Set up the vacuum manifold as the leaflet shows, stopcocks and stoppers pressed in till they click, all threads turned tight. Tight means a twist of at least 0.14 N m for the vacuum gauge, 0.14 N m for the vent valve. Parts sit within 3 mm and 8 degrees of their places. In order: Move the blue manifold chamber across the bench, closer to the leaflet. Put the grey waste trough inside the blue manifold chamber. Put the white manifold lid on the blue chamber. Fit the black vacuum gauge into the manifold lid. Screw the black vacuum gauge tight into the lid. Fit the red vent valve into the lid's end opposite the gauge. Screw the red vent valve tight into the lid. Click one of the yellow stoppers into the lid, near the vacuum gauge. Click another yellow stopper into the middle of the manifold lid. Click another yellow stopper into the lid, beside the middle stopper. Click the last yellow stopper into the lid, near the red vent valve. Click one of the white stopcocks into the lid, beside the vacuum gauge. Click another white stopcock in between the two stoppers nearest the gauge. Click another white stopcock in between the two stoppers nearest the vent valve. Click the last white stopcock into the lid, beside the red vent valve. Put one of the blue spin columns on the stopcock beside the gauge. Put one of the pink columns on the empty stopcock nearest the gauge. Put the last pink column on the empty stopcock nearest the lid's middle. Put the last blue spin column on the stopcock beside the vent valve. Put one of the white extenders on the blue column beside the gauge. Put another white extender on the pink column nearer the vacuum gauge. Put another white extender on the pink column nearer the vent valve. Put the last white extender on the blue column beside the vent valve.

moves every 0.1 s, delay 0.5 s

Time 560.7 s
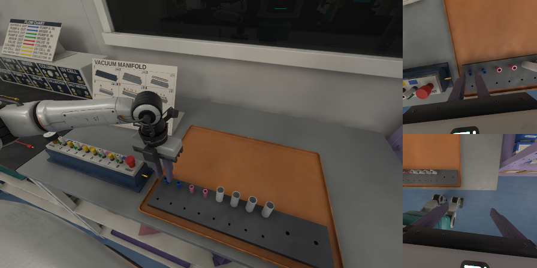C541 R597534247500600500590500455128e602482174 L469620330500600500595500468026e397550312 E527542

hold
L500500500
hold
hold
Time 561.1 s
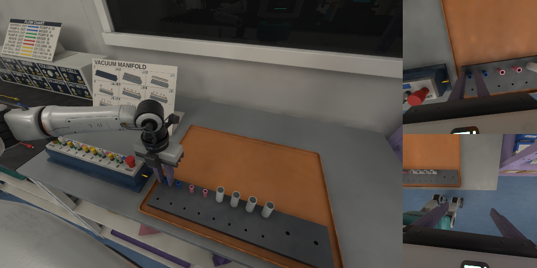C541 R597534247500600500590500455128e602482174 L469625330500600500595500468026e397552312 E527542

hold
hold
hold
L500489500
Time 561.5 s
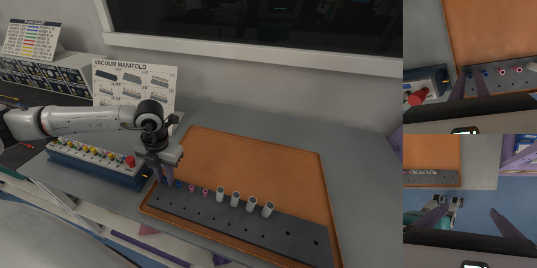C541 R597534247500600500590500455128e602482174 L469625330500600500595500468020e397551311 E527542

L499477501
L494468510
L487465519
L479471530
L473480539
L469486541
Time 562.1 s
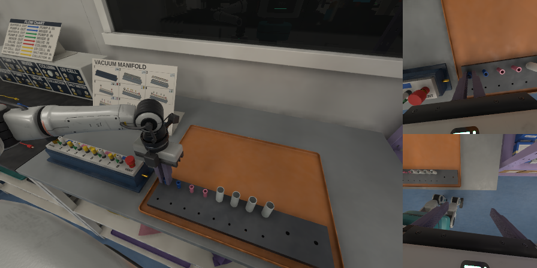C541 R597534247500600500590500455128e602482174 L469623330500600500595500468014e397551311 E527542

L465488539
L459489532
L453489523
L450489514
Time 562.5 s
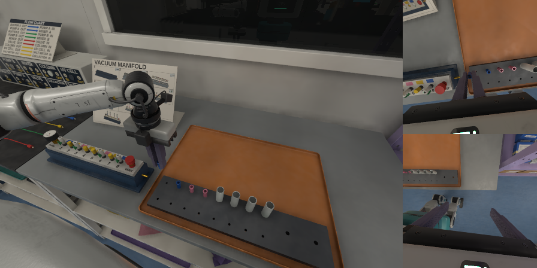C541 R597534247500600500590500455128e602482174 L464609338500600500595500468014e394546310 E527542

L448489508
L447490505
L447490503
L447490503
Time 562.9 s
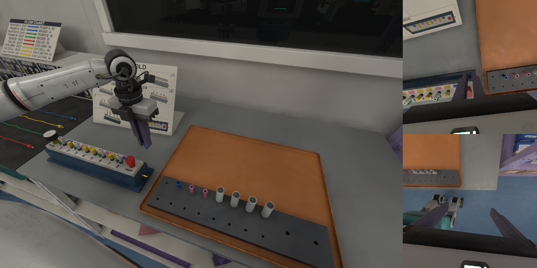C541 R597534247500600500590500455128e602482174 L448604354500600499595499468014e390543307 E527542

L447490503500499501500
L447490503
L447490503
L447490503
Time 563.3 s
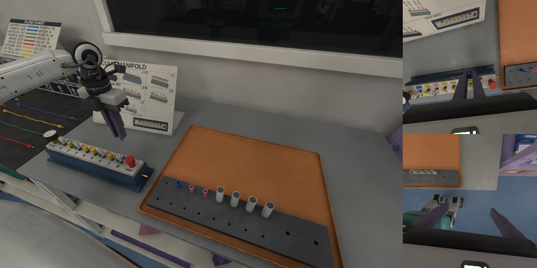C541 R597534247500600500590500455128e602482174 L426599358500600500595500468014e382539298 E527542

L447492503
L449498503
L455505503
L470512503
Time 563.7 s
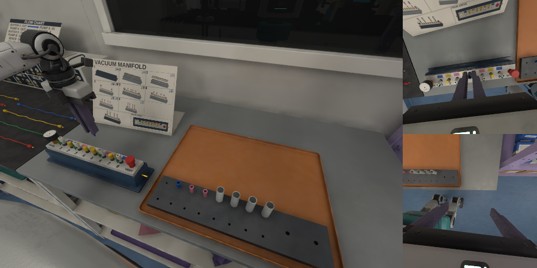C541 R597534247500600500590500455128e602482174 L403594359500600500595500468014e376536289 E527542

L485516501
L495511501
hold
L501500500
